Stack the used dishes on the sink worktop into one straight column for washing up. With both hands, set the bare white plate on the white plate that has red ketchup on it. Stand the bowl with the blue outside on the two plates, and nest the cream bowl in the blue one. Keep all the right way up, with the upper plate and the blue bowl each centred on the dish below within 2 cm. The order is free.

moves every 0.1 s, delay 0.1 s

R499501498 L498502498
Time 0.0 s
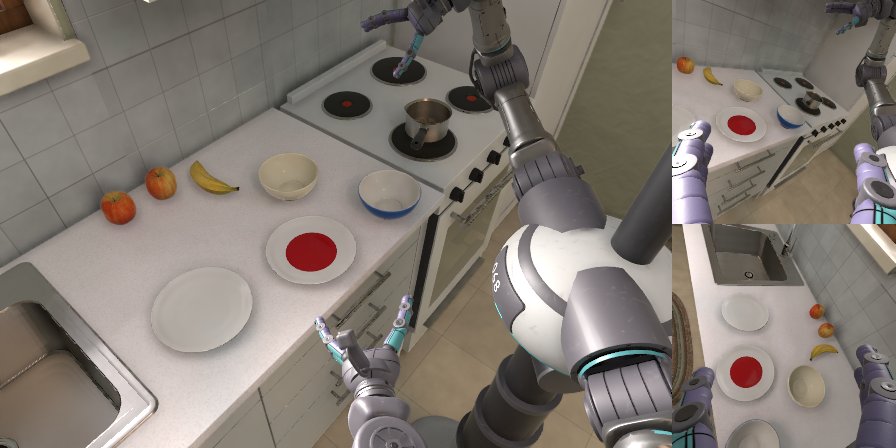C547 R518587429421558483452458577083t500450596i508549597m492549597e573610446 L507612321495522597594468513083t500550596i508451597m492451597e555606246

R498503498 L497503498
R498509498e507516503 L497509498e500502503
R498517498e507524503 L497517499e500511503
R498523499e507531503 L498524499e499517503
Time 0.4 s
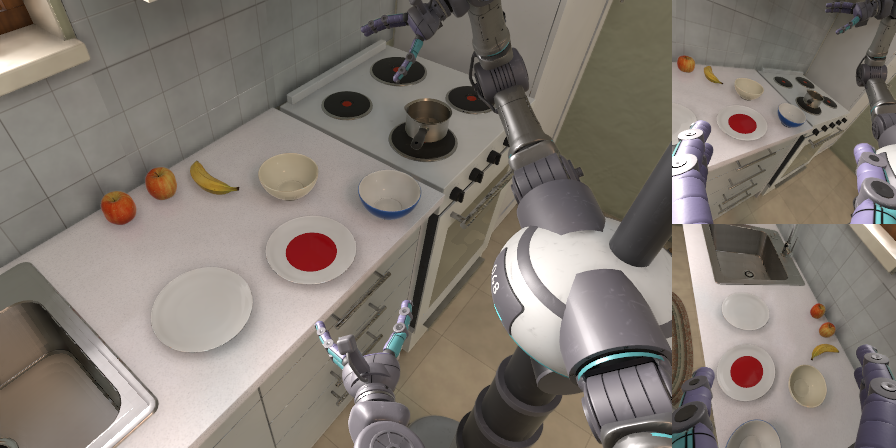C547 R518590429421558483452458577083t500450596i508549597m492549597e573611446 L507614321495522597594468513083t500550596i508451597m492451597e555607246

R498528498e509534504 L498528499e499519502
R498527498e509533504 L497527498e499518502
R498524498e508531504 L497524498e499516502
R498521498e507528503 L497521499e499514503
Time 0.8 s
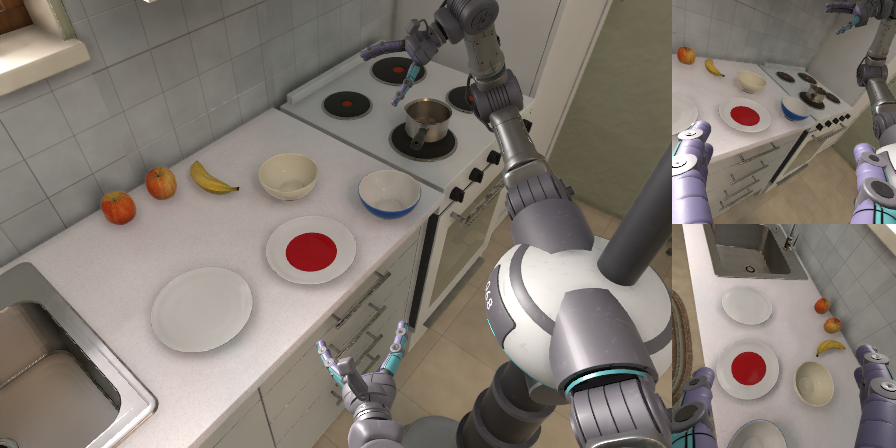C547 R518602429421558483452458577083t500450596i508549597m492549597e574624447 L507626321495522597594468513083t500550596i508451597m492451597e555619246

R498520499e507527503 L498521499e500514503
R499521499e507528503 L498521498e500515503
R499520498e506528503 L498520498e500515503
R498515498e504524501 L497516499e500513504
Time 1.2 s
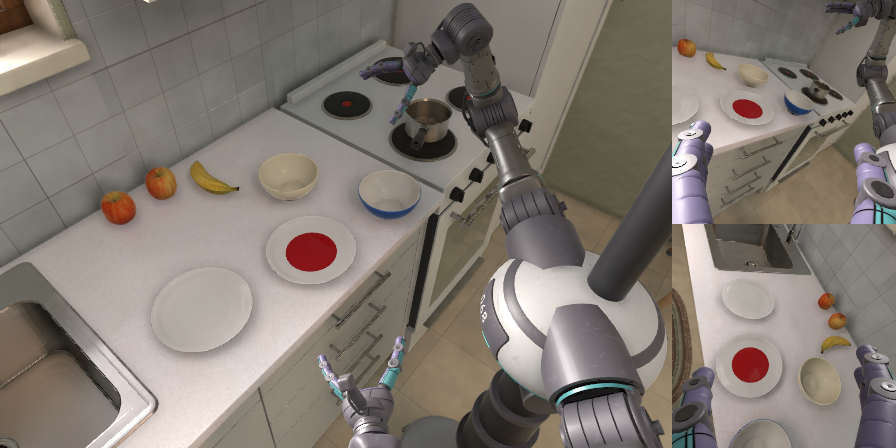C547 R518610429421558483452458577083t500450596i508549597m492549597e574632447 L507635321495522597594468513083t500550596i508451597m492451597e555628246

R498508498e504516501 Le500505503
hold
L498501498
R498501499
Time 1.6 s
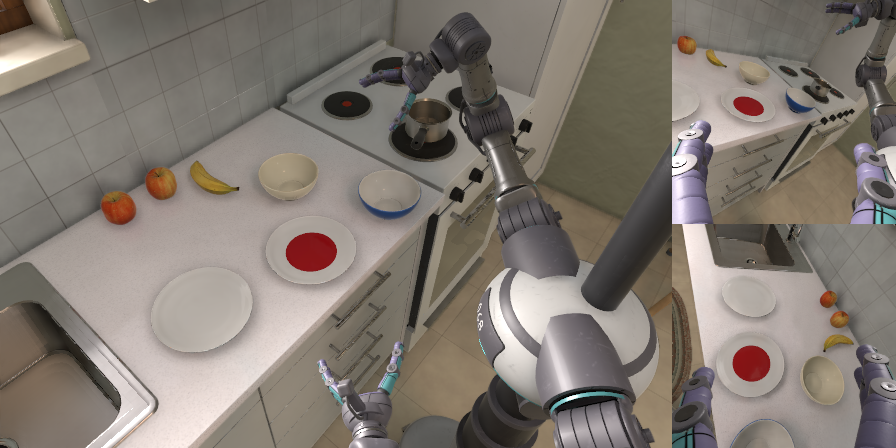C547 R518612429421558483452458577083t500450596i508549597m492549597e573635446 L507636321495522597594468513083t500550596i508451597m492451597e555631246

hold
Rt500501500i500499500m500499500 Lt500499500i500502500m500502500
R497503497502498500500t500505500i500495500m500495500 L497502499499501502500t500495500i500505500m500505500
R494506495505496500500t500508500i500492500m500492500 L495504499498502505500t500492500i500508500m500508500
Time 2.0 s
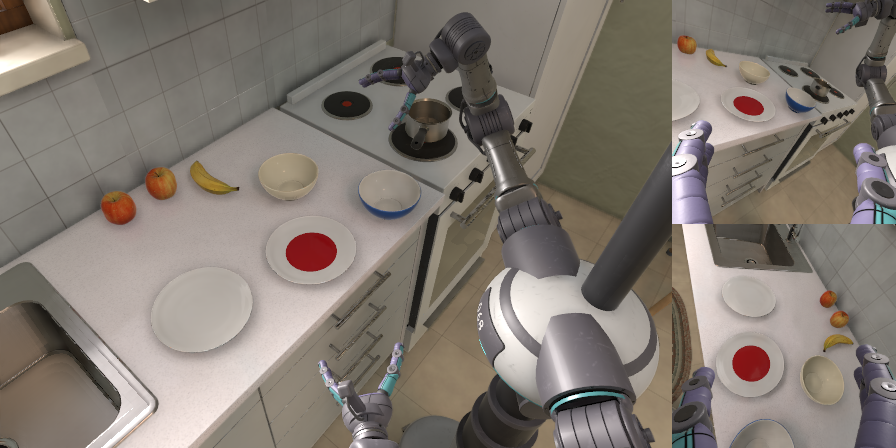C547 R518612429421558482452457576083t500452596i508547597m492547597e573635446 L507637321495523597594469512083t500548596i508453597m492453597e555631246

R486513490509493501500t500510500i500490500m500490500 L491508501496503510500t500490500i500510500m500510500
R477520485513490501500t500510500i500490500m500490500 L486511502494505514500t500489500i500511500m500511500
R469528480515489501500t500509500i500489500m500489500 L483515503493506516500t500491500i500511500m500511500
R465532477515488501500t500507500i500489500m500489500 L480518504493506517500t500493500i500511500m500511500
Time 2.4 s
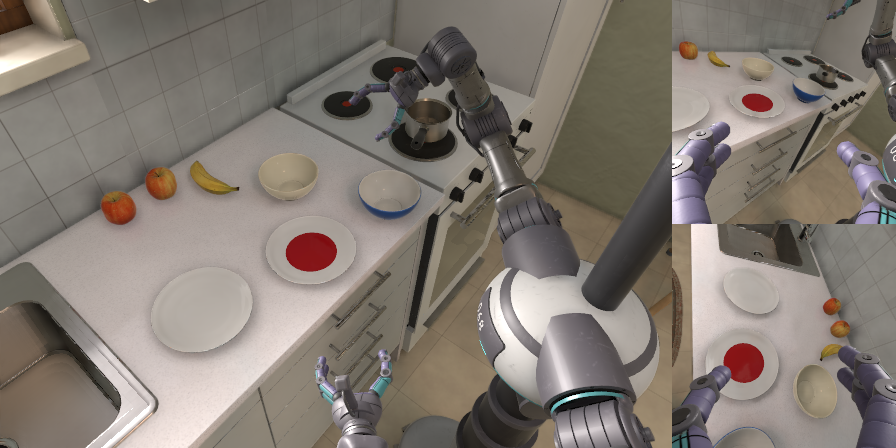C547 R510620423422560482443445561061t500463596i508535597m492535597e571636446 L503641322496530595599488508060t500536596i508465597m492465597e550630249

R463534475515488501500t500506500i500489500m500489500 L479519504493505517500t500495500i500511500m500511500
R463535475515488502500t500505500i500489500m500489500 L479518504492505517500t500495500i500511500m500511500
R463535475514488502500t500506500i500489500m500489500 L479519504492506517500t500494500i500512500m500512500
R463535475514488501500t500507500i500489500m500489500 L479519504493506516500t500492500i500511500m500511500
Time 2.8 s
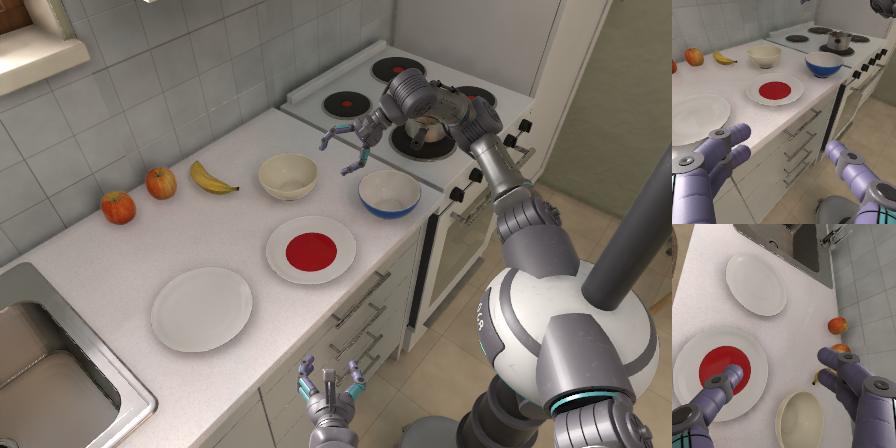C547 R495635413424562482436433537042t500470597i508523597m492523597e564636444 L495648324495539592599514499041t500530596i508478597m492478597e543630254

R463535475515488501500t500508499i500494499m500494499 L479519504493505516500t500492500i500505500m500505500
R463535475515488501500t500508499i500495499m500495499 L479518504493505517500t500492500i500504500m500504500
R463535475515488501500t500509500e480507492 L479519504493506517500
R462535475515488501500t500505500e478509490 L479519504492506517500t500494500
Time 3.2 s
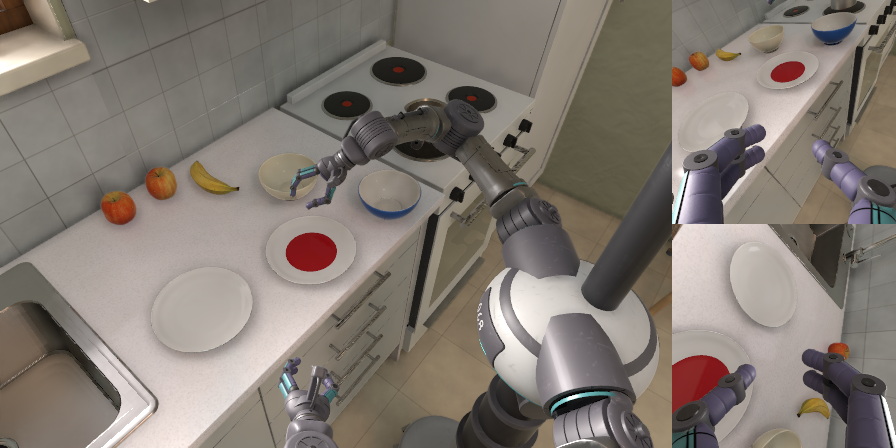C547 R480649403426565483433427510025t500479596i508516596m492516596e552635439 L487656326492547588592537489026t500521597i508484597m492484597e537631259

R462535475514488501500t500505500i500499500m500499500 L479519504492505517500t500494500
R463535475513489502500t500503499i500497500m500497500 L479519504493505517500t500493498i500505498m500505498
R463535476510492501500t500510497i500492498m500492498 L479519504493506516500t500497500i500501500m500501500
R463535476505496500500t500501500i500501500m500501500 L479519505493506516500t500499500
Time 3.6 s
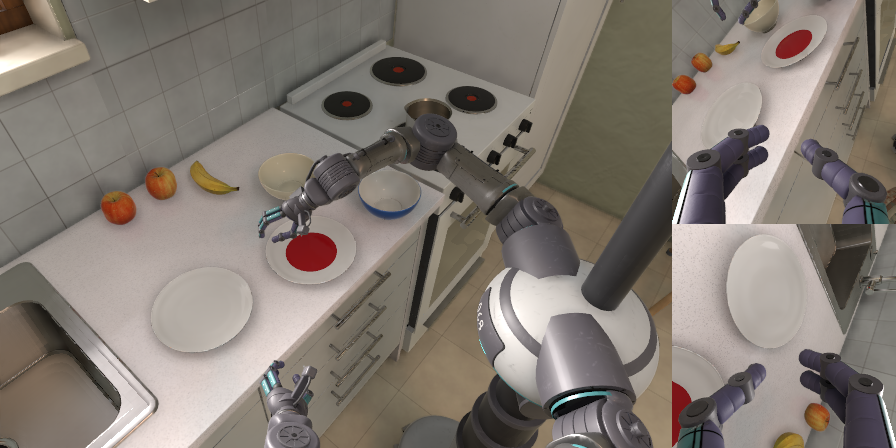C547 R464664393428567484435426485017t500485595i508513596m492513596e538638428 L479663328487554583579556476016t500515596i508487596m492487596e532634264

R463535475502499500500i500502501m500502501 L479519505493505517500
R463535475i500504501m500504501 L479519504493505517500i500499500m500499500
R463533477 L479519504492505517500
R465531479 L479519504492506516500
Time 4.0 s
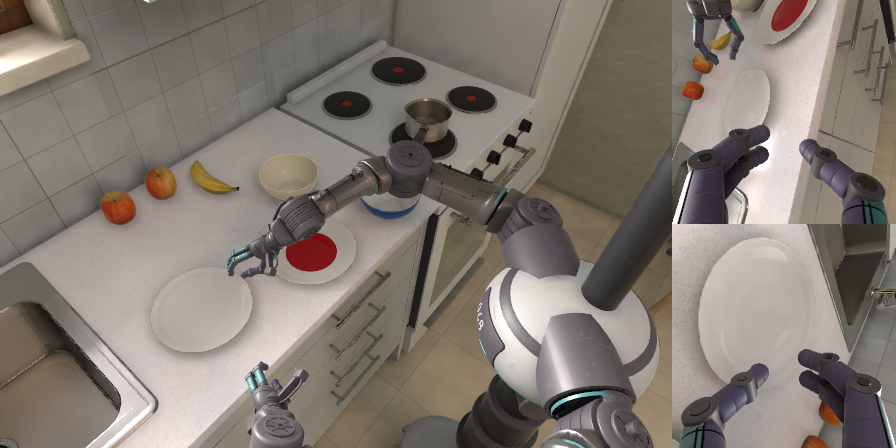C547 R450678383428567484435426483019t500484596i508514597m492514597e527645413 L471671331479559578561571464018t500515596i508486597m492486597e527638269

R472524485 L479519504493506516500
R480516490 L479519505493505517500
R488508495 L479520505492505517500
L479520504492506517500
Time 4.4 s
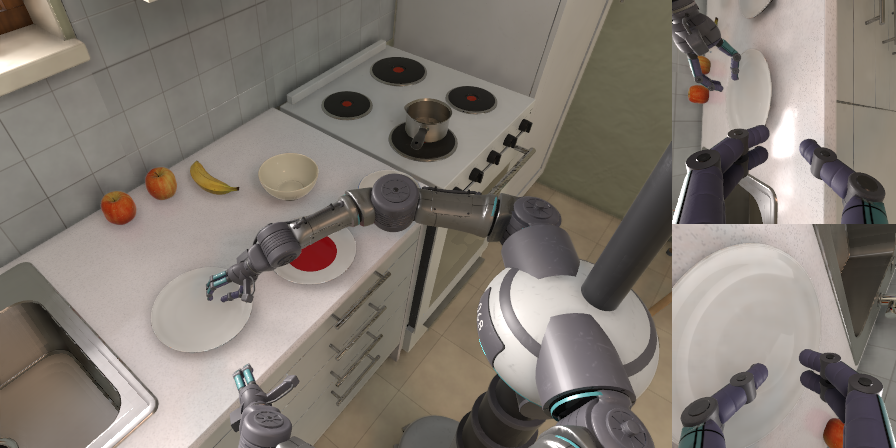C547 R443685378428567484435426484019t500484596i508515597m492515597e523651401 L464679333470561573539578451019t500515596i508486597m492486597e524643275

L479520504493506517500
R495501500 L479519505493505516500
L480517504493505516500
L482515503493505516500
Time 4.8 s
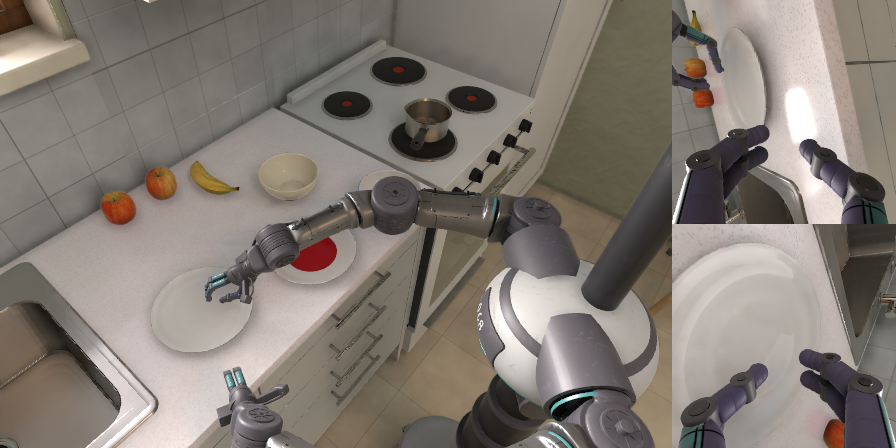C547 R442685378428567484435426484019t500484596i508515597m492515597e523651401 L456686335461560570515579440019t500515596i508486597m492485597e521649281

L487511502494504513500
L491507501496503508500
L494504499498502504500
L496503499
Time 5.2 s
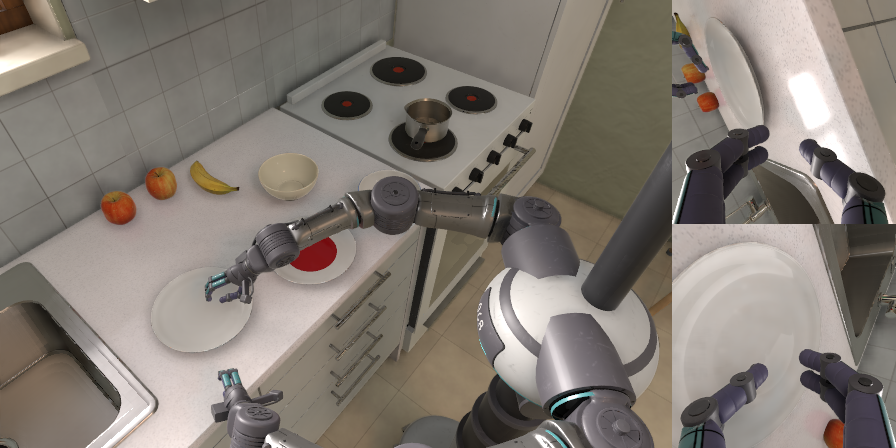C547 R443685378428567484435426484019t500484596i508515597m492515597e523651401 L453688336456559568501576435019t500515596i508486597m492486597e520652283

hold
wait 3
R495502498 L495503499
R494503498 L494504498
R494503498
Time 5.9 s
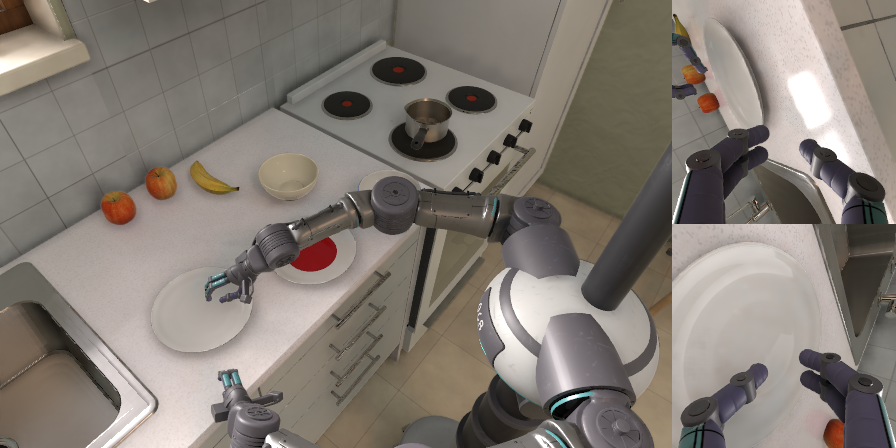C547 R442685378428567484435426484019t500484596i508515597m492515597e523651401 L453689336456559568501576435019t500515596i508486597m492486597e520653283

hold
hold
R495502499
R494505499
R494509499
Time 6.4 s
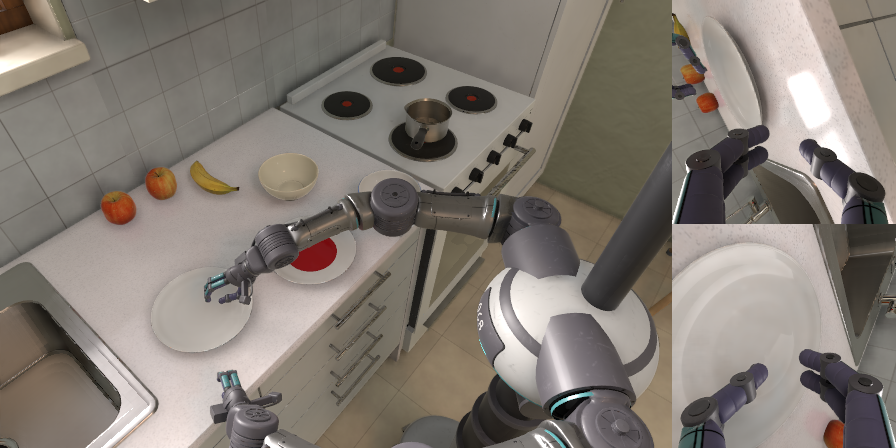C547 R442685378428567484435426484019t500484596i508515597m492515597e523651400 L453689336456559568501576435019t500515596i508486597m492486597e520653283

R492517499
R490525499500499501500
R489528499
R490525499
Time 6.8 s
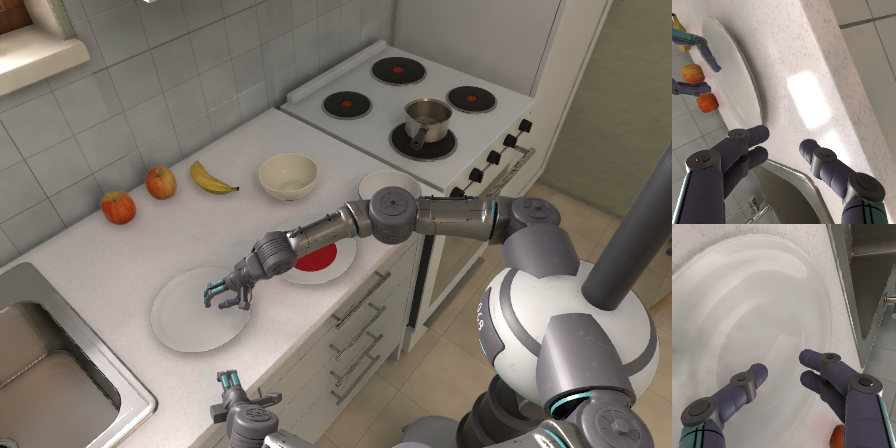C547 R441693378427566483436425483019t500484596i508515597m492515597e522657396 L453689336456559568501576435019t500515596i508486597m492486597e520653283

R491517498
R493510498
R494508497
R496507495500498499500t500495502
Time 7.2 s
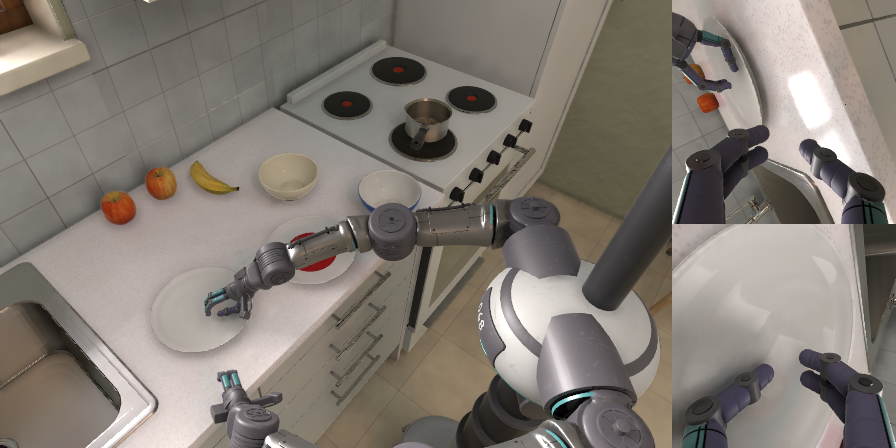C547 R440697378427566483436425483015t500489594i508515597m492515597e523660393 L453689336456559568501576435019t500515596i508486597m492485597e520653283

R501507489500496500500t500493502e504499527
R507506484500494500500t500491502e505497533
R511506481500494500500t500489503
R514506479500494500500t500488503
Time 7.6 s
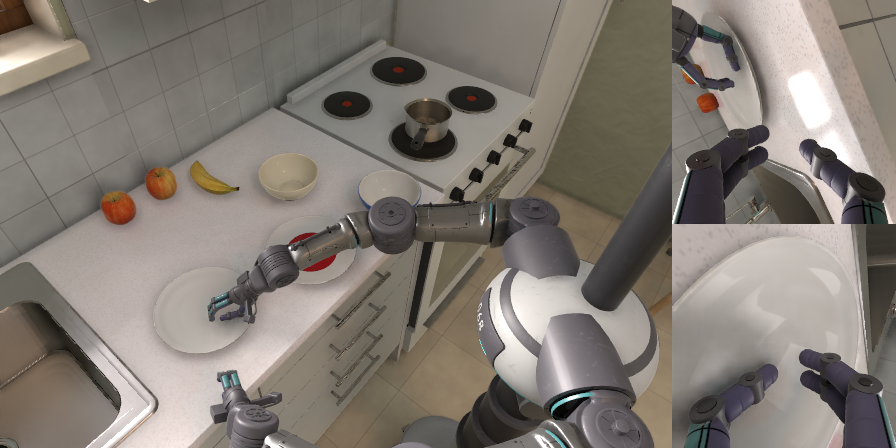C547 R444697374429567479437426479014t500490595i508515597m492515597e523658399 L453689336456559568501576435019t500515596i508486597m492485597e520653283

R516506478500493500500t500488503
R516506478500493500500t500487502
R515507478500493500500t500486502
R515507479499493500500t500485502
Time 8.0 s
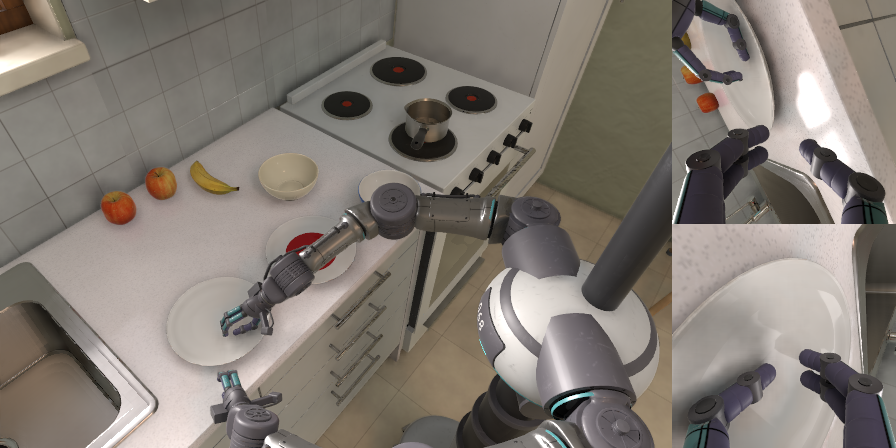C547 R452697365431567472439426473015t500489595i508515597m492515597e524655404 L453689336456559568501576435019t500515596i508486597m492486597e520653283

R513507481499494500500t500485503
R510507484500494500500t500484503
R505506488t500483503
R499503493500498500500t500482503
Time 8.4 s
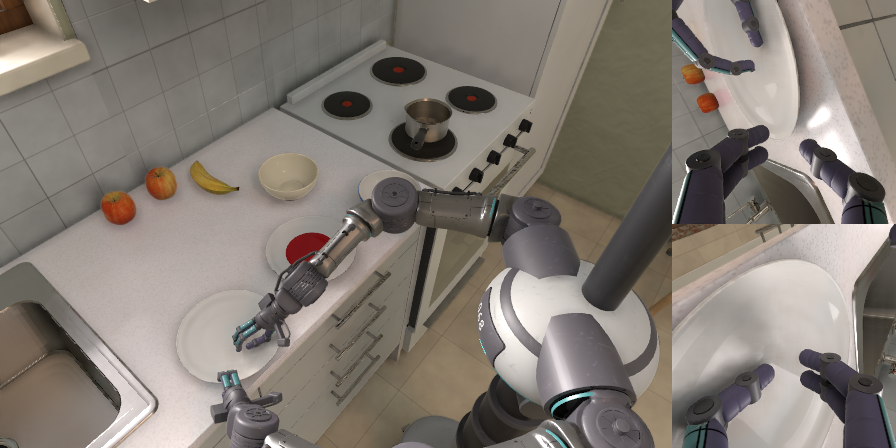C547 R458697358434567466442426468015t500488595i508515597m492515597e524654405 L453689336456559568501576435019t500515596i508486597m492486597e520653283

R492493494
R487483495500498500500t500482502e502493507
R490484502499495500500
R496491512499491500500t500503500
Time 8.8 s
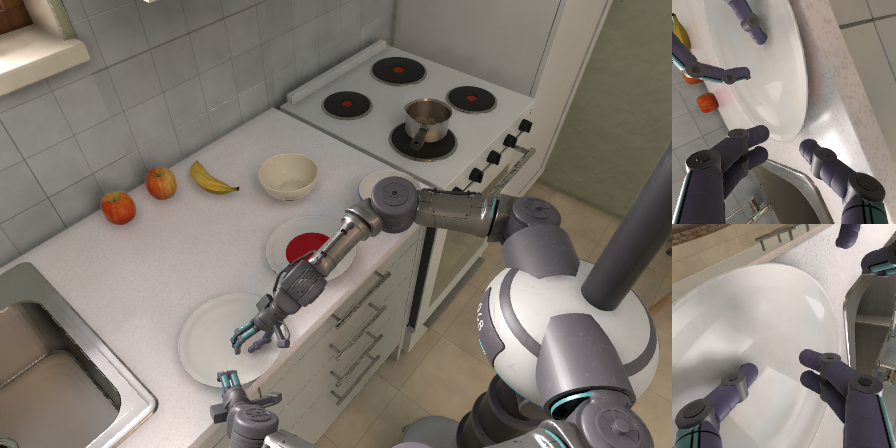C547 R456692357435567464443426466031t500472598i508515597m492515597e524653404 L453689336456559568501576435019t500515596i508486597m492486597e520653283

R501497521498487501500t500511499
R504499526498483502500t500513499
R505501529498481502500
R505501529498481502500
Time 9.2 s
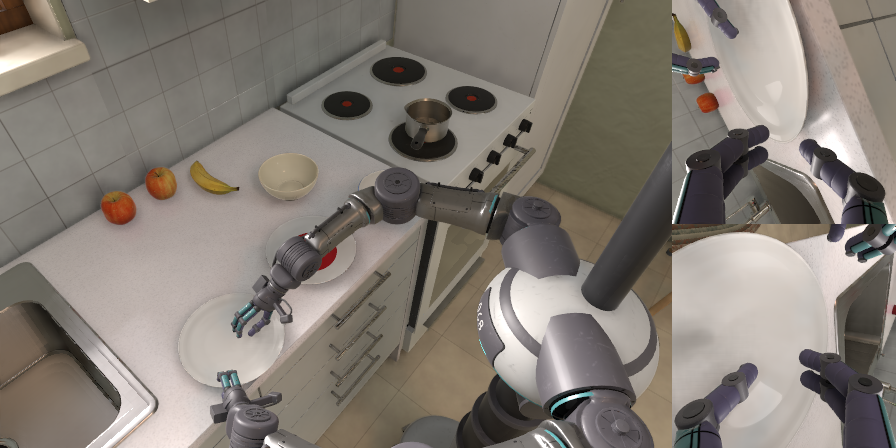C547 R458690366443564450451424458022t500481597i508515597m492515597e528655415 L453689336456559568501576435019t500515596i508486597m492486597e520653283

R505501530498481502500
R506500529498481502500
R505500528498482502500
R504501525498484502500
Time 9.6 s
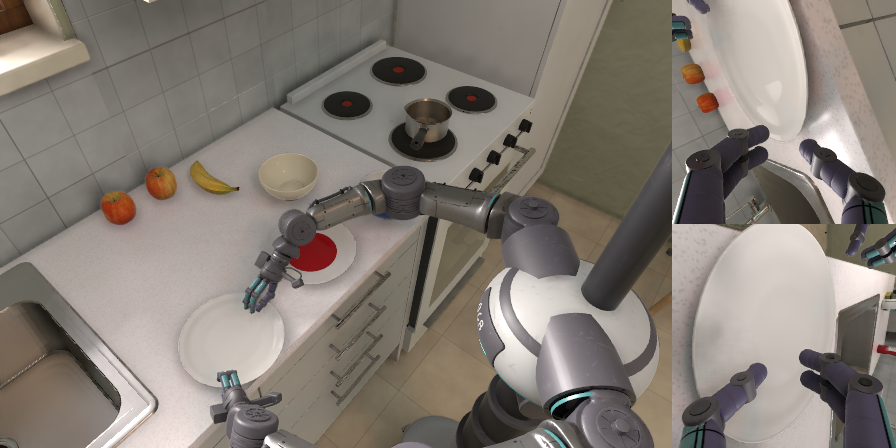C547 R461690379457561434466421449020t500484596i508515597m492515597e531660420 L453689336456559568501576435019t500515596i508486597m492486597e520653283

R503501517498488502500
R501501509499493501500
R499502503
R498502499500499500500
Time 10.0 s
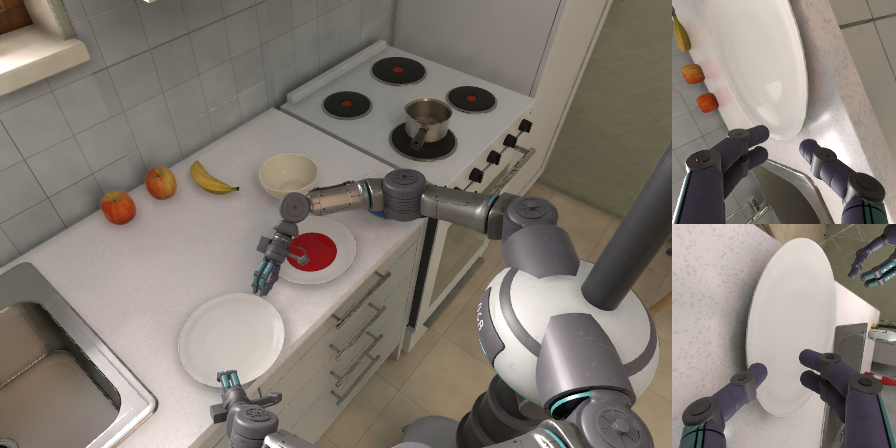C547 R463689386466559427476419447020t500484596i508515597m492515597e531661420 L453689336456559568501576435019t500515596i508486597m492485597e520653283

hold
hold
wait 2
R497502499
hold
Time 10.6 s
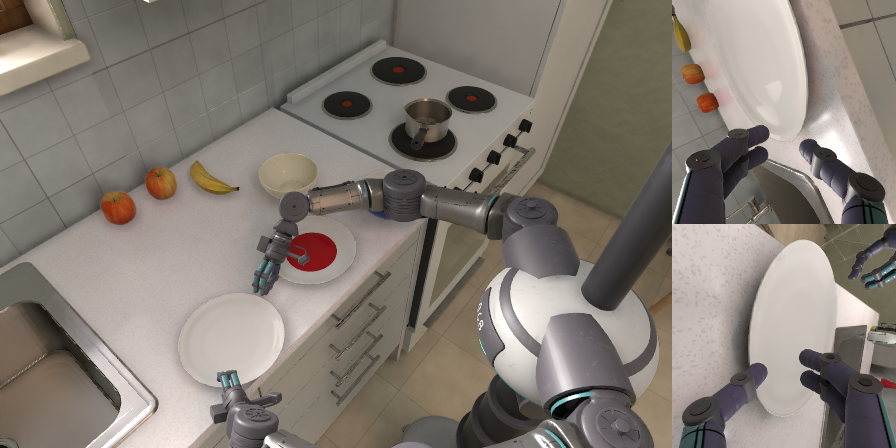C547 R463690386466559427476419447020t500484596i508515597m492515597e531661420 L453689336456559568501576435019t500515596i508486597m492485597e520653283

R497502499
hold
hold
R496505504 L496507505
R495509508501500500500 L496513511
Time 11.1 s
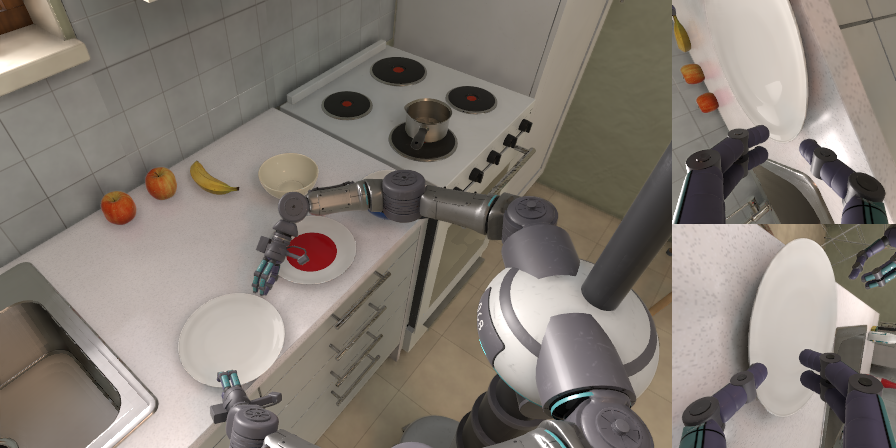C547 R463690386466559427476419447020t500484596i508515597m492515597e531661419 L453689336456559568501576435019t500515596i508486597m492486597e520653283

R494516505 L496520510
R495521498 L495523507
R493518492 L495518508
R492510489 L495510511
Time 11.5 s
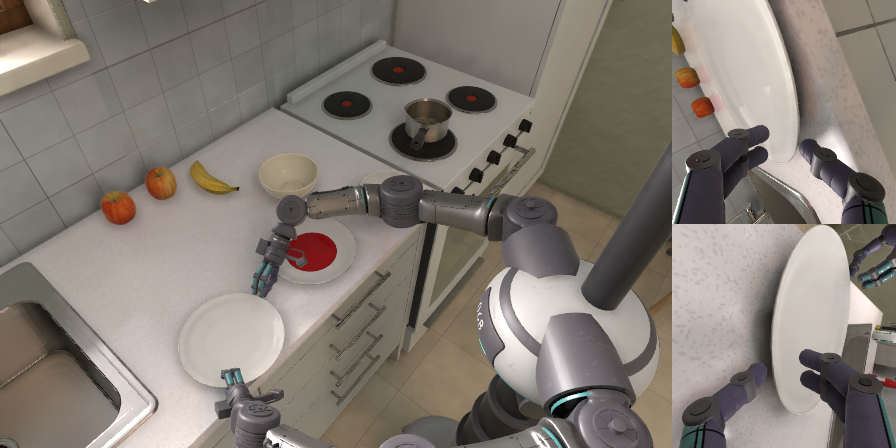C547 R462696387466559427476419446020t500484596i508515597m492515597e529664415 L453696340456559568501576435019t500515596i508486597m492485597e519658289

R492505490 L495505509
R493503493 L495503506
hold
hold
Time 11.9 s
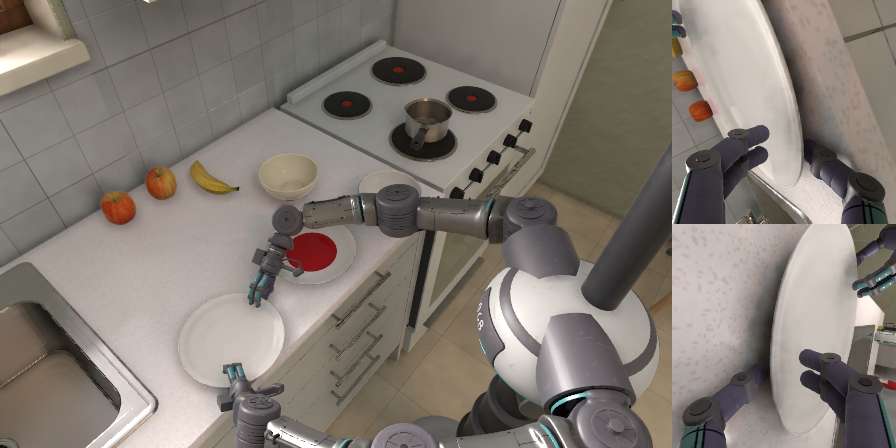C547 R460697384466559427476419446019t500484596i508515597m492515597e527664411 L452698344456559568501576435019t500515596i508485597m492485597e519659292

hold
Rt500504500i500497500m500497500 Lt500496500i500503500m500503500
Rt500506500i500495500m500495500 Lt500495500i500505500m500505500
Lt500499500
Rt500502500i500495500m500495500 Li500505500m500505500
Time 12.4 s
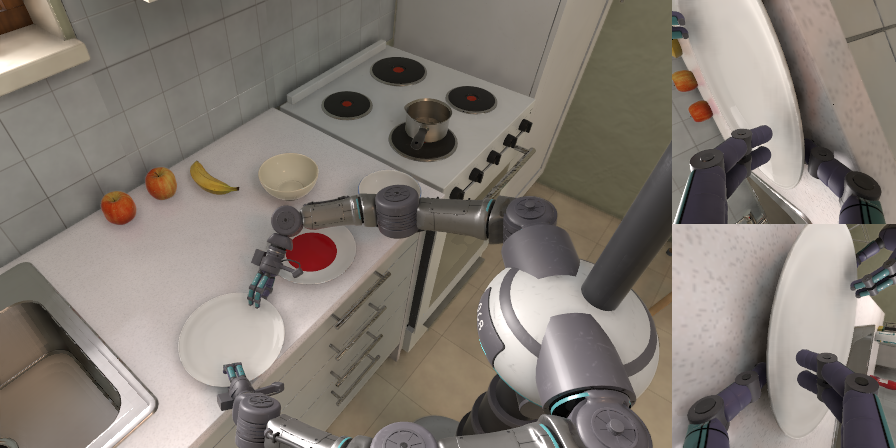C547 R460698384466559427476419446012t500488597i508511597m492511597e527664411 L452698344456559568501576435013t500514597i508489597m492489597e519659292

Rt500500499i500495500m500495500 Li500505500m500505500
Ri500495500m500495500 Li500505500m500505500
Ri500495500m500495500 Li500505500m500505500
Ri500495500m500495500 Li500505500m500505500
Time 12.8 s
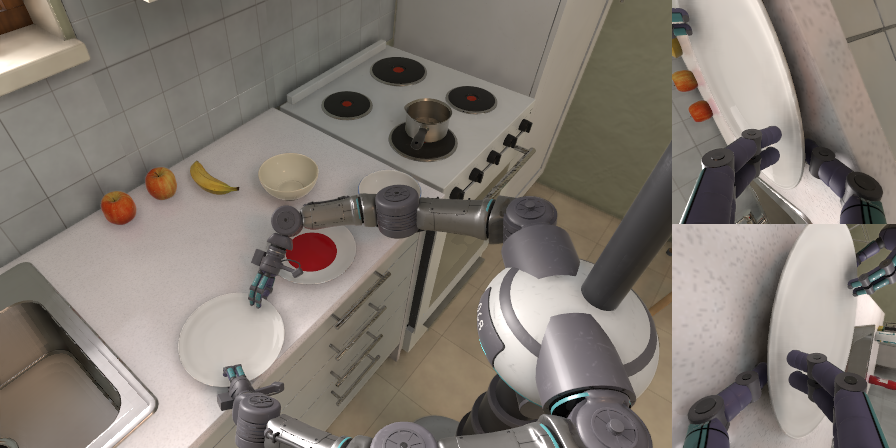C547 R460698384466559427476419446008t500487596i508506597m492506597e527664411 L452698344456559568501576435009t500515596i508494597m492494597e519659292

Rt500501500i500498500m500498500 Lt500495499i500502499m500502499
Rt500509497i500495497m500495497 Lt500485494i500508495m500508495
Rt500519491i500488493m500488493 Lt500476486i500515490m500515490
Rt500526482i500482487m500482487 Lt500476485i500516490m500515490
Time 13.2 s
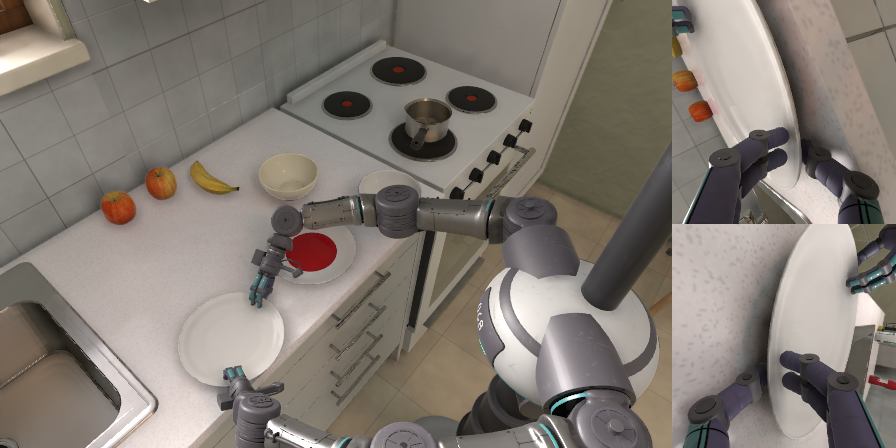C547 R460698384466559427476419446000t500490595i508502595m492501595e527664411 L452698344456559568501576435000t500510595i508497596m492501594e519659292

Rt500525482i500482488 Lt500477485i500518488
Rt500525482i500482488m500483489 Lt500476483i500520486m500513491
R497500499 L496501500
R497496500 L496497500
R498490500 L497491501
R499483501 L498484502
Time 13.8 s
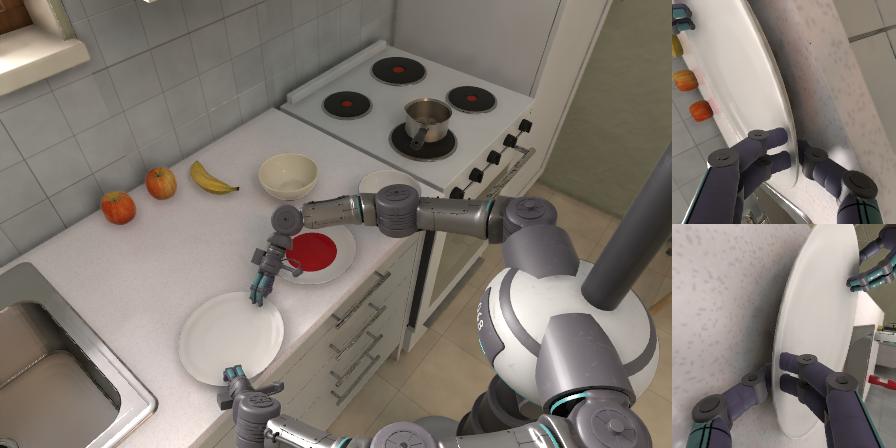C547 R460696384466559427476419446000t500492595i508501595m492500595e528663413 L452696344456559568501576435000t500510595i508497595m492501593e519657291

R500482502 L499483503
R499487501e507498516 L498487502
R498494500 L497494501
L497499500
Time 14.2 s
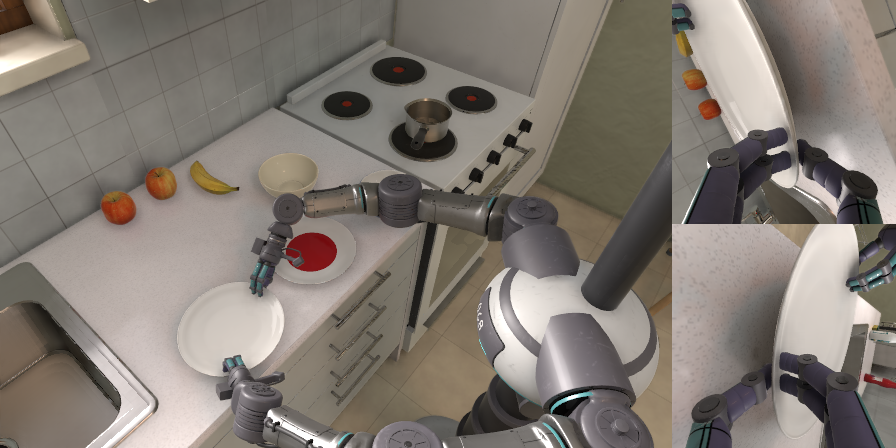C547 R460689385466559427476419446000t500492595i508501595m492500595e529661416 L453690345456559568501576435000t500510595i508497595m492501593e519653290

hold
hold
hold
R499501501 L498502502
R502501505 L501501506
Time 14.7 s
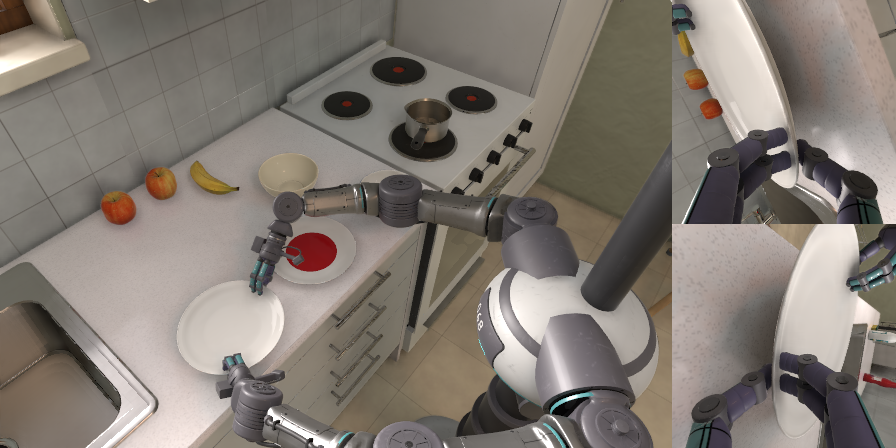C547 R460689385466559427476419446000t500492595i508501595m492500595e529661416 L453689345456559568501576435000t500510595i508497595m492501593e519653289

R508501515 L507501516500501501500
R514501525500500501500 L514501525
R519500534 L520501534500500501500
R523500539500500501500 L523501540500500502500
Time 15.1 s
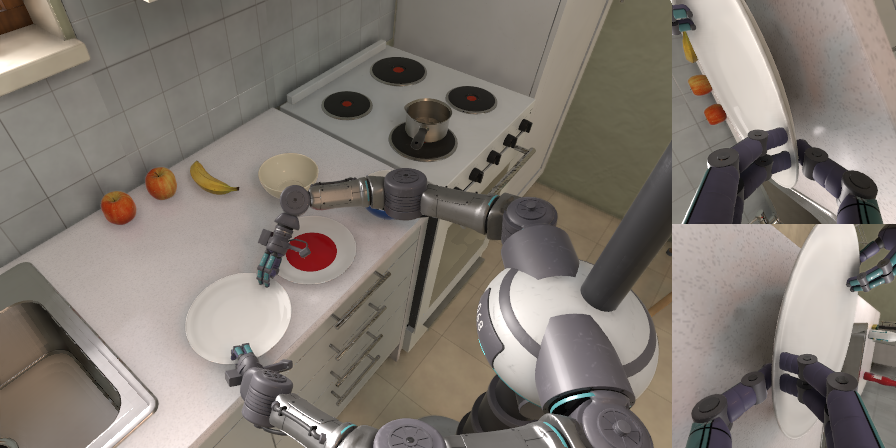C547 R465689393465559427477419446000t500492595i508501595m492500595e535661426 L458689353456558568500576435000t500510595i508497595m492502593e519648291

R525500541500500501500 L525500542
R526500541500500502500 L526501542500500501500
R526500541 L526501542500500501500
R526501541501500501500 L525501542500501502500
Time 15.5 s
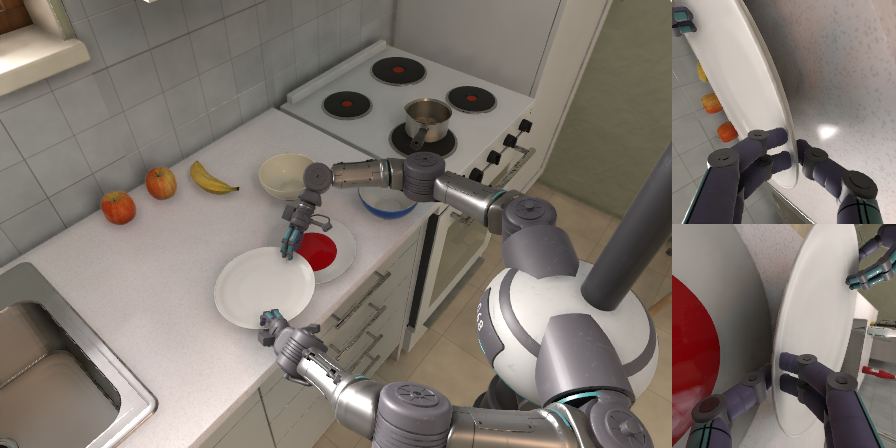C547 R475689409464558427478418447000t500492595i508501595m492500595e544661435 L468689369455557568499576435000t500510595i508497595m492502593e520641300

R526500542501500501500 L525500542i500521485m500512492
R525500540 L524500541500500501500
R520501530500499501500 L519501531500500501500
R513501519 L512501520
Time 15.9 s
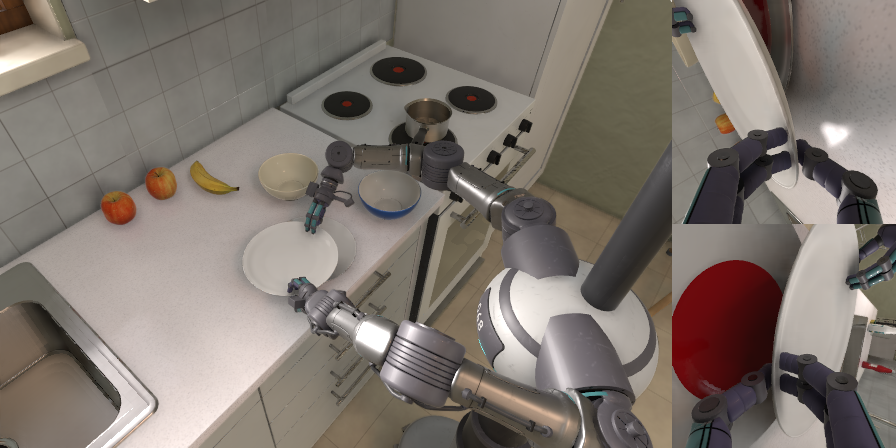C547 R487689429463558427479418446000t500492595i508501595m492500595e555659443 L481689389453556569497576436000t500510595i508497595m492502593e526634320

R509501514 L509502515e513500525
R509501513 L508502515e509504519
R509505512500500498500e505505502 L509505513499500498500e505508515
R507509510499500496500 L508510510499500495500e504512514
